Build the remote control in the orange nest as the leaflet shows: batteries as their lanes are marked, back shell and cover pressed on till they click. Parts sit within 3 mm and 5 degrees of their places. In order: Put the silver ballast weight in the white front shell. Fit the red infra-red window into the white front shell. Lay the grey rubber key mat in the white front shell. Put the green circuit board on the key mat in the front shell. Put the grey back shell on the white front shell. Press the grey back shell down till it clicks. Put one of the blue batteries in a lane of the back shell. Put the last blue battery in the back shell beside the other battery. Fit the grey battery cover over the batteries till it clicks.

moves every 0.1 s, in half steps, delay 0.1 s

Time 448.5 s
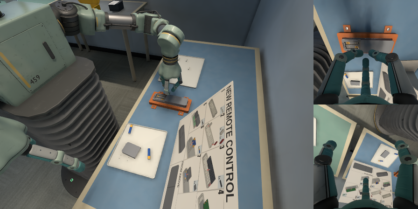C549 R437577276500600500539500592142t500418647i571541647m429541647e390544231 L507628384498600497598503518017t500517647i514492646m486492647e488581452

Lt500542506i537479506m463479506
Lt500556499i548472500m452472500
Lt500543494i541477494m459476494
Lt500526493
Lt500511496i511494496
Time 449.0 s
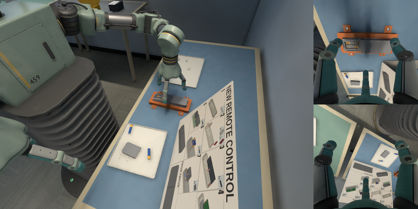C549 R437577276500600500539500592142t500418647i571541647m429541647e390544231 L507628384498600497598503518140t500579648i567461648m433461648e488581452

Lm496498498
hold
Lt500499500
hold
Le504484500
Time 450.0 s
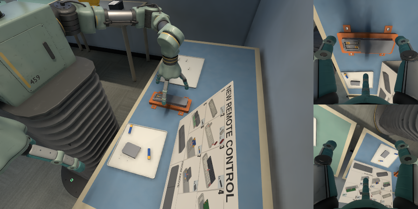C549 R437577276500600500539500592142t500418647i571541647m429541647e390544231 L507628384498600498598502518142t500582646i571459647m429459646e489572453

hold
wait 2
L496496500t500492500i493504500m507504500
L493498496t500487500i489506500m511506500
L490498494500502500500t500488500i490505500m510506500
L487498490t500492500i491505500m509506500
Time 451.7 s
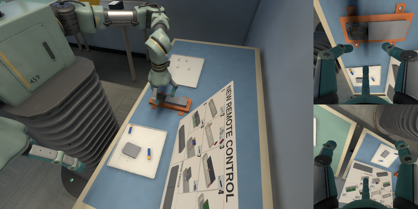C549 R437578276500600500539500592142t500418647i571541647m429541647e390544231 L495629373499600498599502511066t500549647i533481641m469482638e493572444

L462502469500508500500t500488490i490505494m509505496
L462502469500508500500t500488488i491505497m507504498
L462502469500508500500t500488491i495503499
L461504471500508500500t500491495i496502500
L461504471501508498500t500493498m501501500
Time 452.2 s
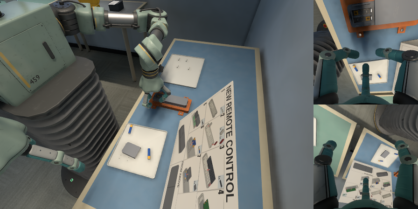C549 R437578276500600500539500592142t500418647i571541647m429541647e390544231 L486630366499600499600502504036t500530633i521488632m480488632e494574436

L462506469501506498500t500495500
L462506469500508500500t500496500
L464506470500508500500t500501499i496502498m504502498
L463506472500508500500t500498500i500501500m501500500
L462506469500506500500i501500500
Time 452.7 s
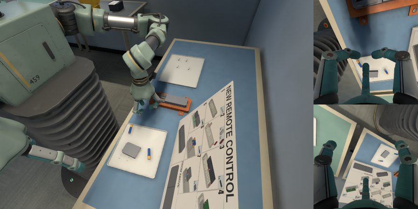C549 R437578276500600500539500592142t500418647i571541647m429541647e390544231 L478632359499600499600501498028t500524632i518489632m482490631e496576426

L461508471500506500500
L462508469500508500500
L463508472500508500500
L464508470498508499500
L465510473499506497500
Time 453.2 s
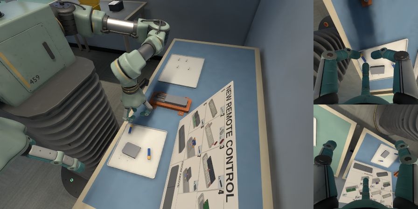C549 R437578276500600500539500592142t500418647i571541647m429541647e390544231 L470634352499600500600501493028t500522633i519489632m482489632e495579416

L466510474501506498500
L470510476500506500500
L473510478
L476510482500504500500
L478508485500504500500
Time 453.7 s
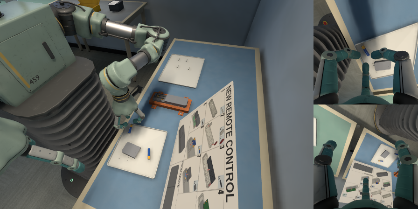C549 R437578276500600500539500592142t500418647i571541647m429541647e390544231 L463637345500600500599500488028t500522633i519489632m482489632e494582407

L483506490
L486504492
L490504494500502500500
L491502495
hold
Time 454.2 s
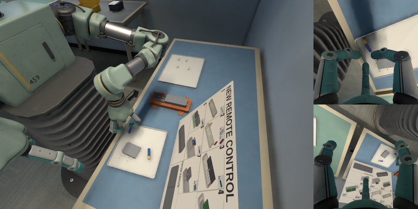C549 R437578276500600500539500592142t500418647i571541647m429541647e390544231 L459639343500600500599500486028t500522633i519489632m482489632e493583403

hold
hold
hold
hold
hold
L501498503
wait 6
L503508506
L508520509498498499500
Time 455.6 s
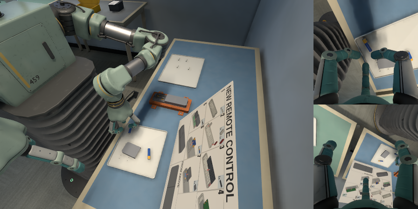C549 R437578276500600500539500592142t500418647i571541647m429541647e390544231 L459639343500600500599500486028t500522633i519489632m482489632e493583404

L510530510
L508532509
L505528507
L503524504
L501520503
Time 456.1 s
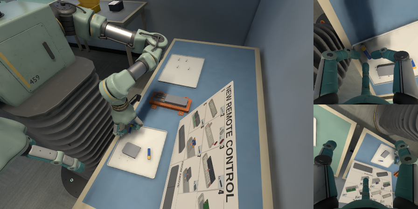C549 R437578276500600500539500592142t500418647i571541647m429541647e390544231 L461646344500600500599500487028t500522633i519489632m482489632e492587407

L499516502
L499510502
L499506502
hold
L498500503
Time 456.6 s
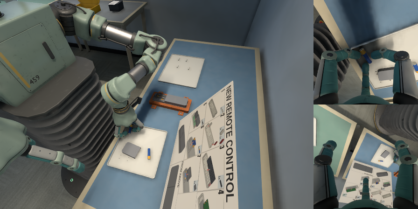C549 R437578276500600500539500592142t500418647i571541647m429541647e390544231 L461649344500600500599500487028t500522633i519489632m482489632e492589407

hold
Lt500495500i496502500m504502500
hold
Lt500496500i496502500m504502500
Lt500496500i496502500m504502500
Li496502500m504503500
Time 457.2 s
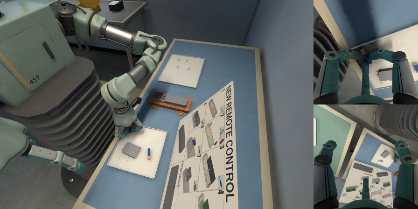C549 R437578276500600500539500592142t500418647i571541647m429541647e390544231 L461649344500600500599500487019t500517633i515491632m485491632e492589407

Lt500496500i496502500
Lt500500499i498501499m501501499
L499498502t500498498i497502497m503502497
hold
Lt500496498i497503498m504503498
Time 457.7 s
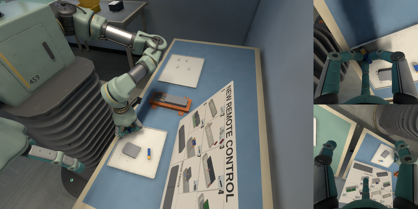C549 R437578276500600500539500592142t500418647i571541647m429541647e390544231 L461649344500600500599500487012t500515632i511492631m489493631e492589407

L499496502
L499492502
L499486502
L499480502
L499476502
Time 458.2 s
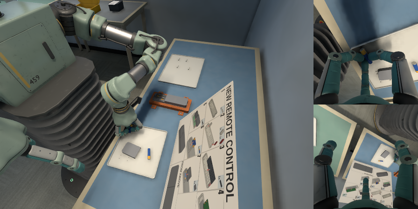C549 R437578276500600500539500592142t500418647i571541647m429541647e390544231 L461648344500600500599500487010t500515632i510493631m491493631e492588407

L499470502
L498466503
L498464503
L499468502
L499474502
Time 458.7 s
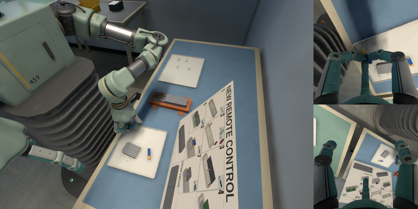C549 R437578276500600500539500592142t500418647i571541647m429541647e390544231 L461641344500600500599500487010t500515632i510493631m491493631e493584406

L499484502
L499490502
hold
hold
hold
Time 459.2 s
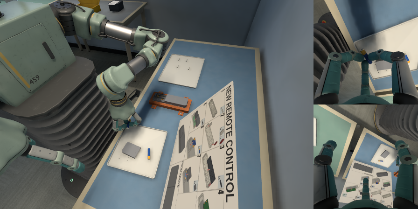C549 R437578276500600500539500592142t500418647i571541647m429541647e390544231 L461639344500600500599500487010t500515632i510493631m491493631e494582406

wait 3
L509486517500488500500
L523474533500476500500
L546464561500452500500
L563462584500432500500
L576468601500414500500
L580480607500408500500
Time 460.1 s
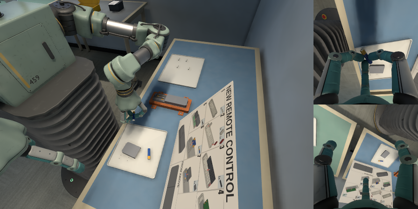C549 R437578276500600500539500592142t500418647i571541647m429541647e390544231 L470633355500600500598500520010t500515632i510493631m491493631e495580424

L581496608500404500500
L580510607502404501500
L579526604502408501500
L576538598501416498500
L560540577501436498500
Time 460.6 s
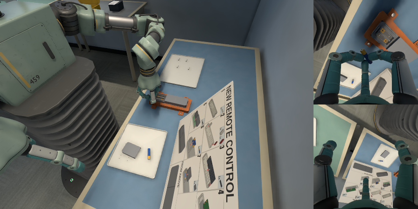C549 R437578276500600500539500592142t500418647i571541647m429541647e390544231 L489635379499600500558500582010t500515632i510493631m491493631e487583451

L540532555501458498500
L519518527500480500500
L508506511501492498500
hold
hold
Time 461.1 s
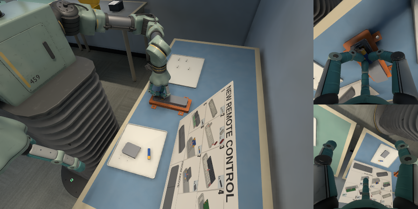C549 R437578276500600500539500592142t500418647i571541647m429541647e390544231 L497640389500600500535500594010t500515632i510493631m491493631e484585457

hold
L497498501
hold
hold
L497498498
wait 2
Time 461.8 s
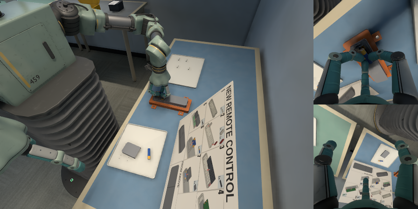C549 R437578276500600500539500592142t500418647i571541647m429541647e390544231 L497640388500600501535499594010t500515632i510493631m491493631e484585457

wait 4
L499500502500498500500
L499502502
L499504502
L499504502498498499500
L497506501
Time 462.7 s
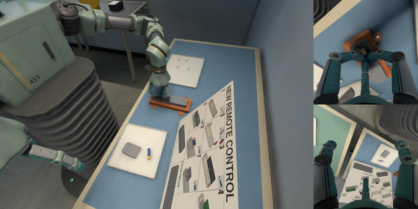C549 R437578276500600500539500592142t500418647i571541647m429541647e390544231 L497641388500600501534499594010t500515632i510493631m491493631e484586457

L497506501
L497506501
L500506500
L500506500
L497504501
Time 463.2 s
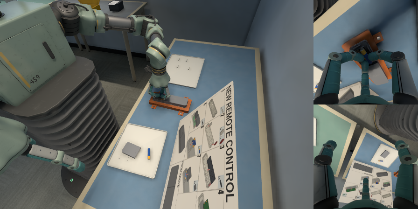C549 R437578276500600500539500592142t500418647i571541647m429541647e390544231 L497643388500600500533500594010t500515632i510493631m491493631e483587457

L497502501
hold
L497502501
hold
Lt500499499i501501499m499501499
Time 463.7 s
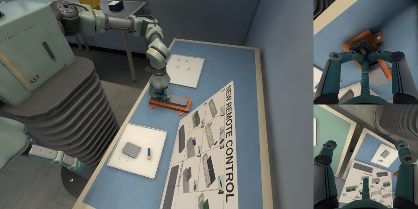C549 R437577276500600500539500592142t500418647i571541647m429541647e390544231 L497644388501600499533500594010t500515632i510493631m491493631e483587458

Lt500502500i505499501m495499501
Lt500505500i507497501m492497501
Lt500505501i507497502m491497503
Lm491497503
Lt500503501m492497503
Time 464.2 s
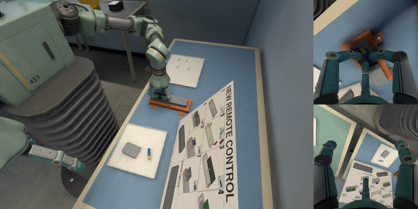C549 R437578276500600500539500592142t500418647i571541647m429541647e390544231 L497644388501600500533500594020t500519632i516490632m487492631e483587458

Lm493496503
Lt500502501m493496503
L502498501m493496504
L502494501m493496504
L500484500t500501501m493497504
L501476498t500499500i500501500
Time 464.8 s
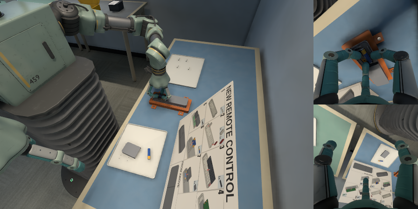C549 R437578276500600500539500592142t500418647i571541647m429541647e390544231 L497643388501600500533500594026t500521633i517490633m482489632e483587458

L504468493
L509464489m503501499
L513464485m505502498
L513472485
L509482489
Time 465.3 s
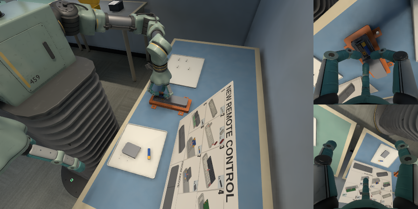C549 R437577276500600500539500592142t500418647i571541647m429541647e390544231 L499636386501600500533500594026t500520633i518490633m481489634e486583455

hold
hold
hold
L497498501
hold
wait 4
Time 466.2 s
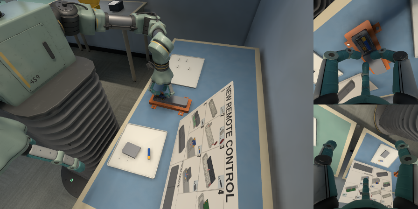C549 R437578276500600500539500592142t500418647i571541647m429541647e390544231 L500635385501600500533500594025t500520633i518490633m482490633e486583454

L493492484500506500500t500502500i502499500m498499500
L488486464500516500500
L480480426500532500500
L473478397500546500500
L465480370500560500500
L462488359500568500500
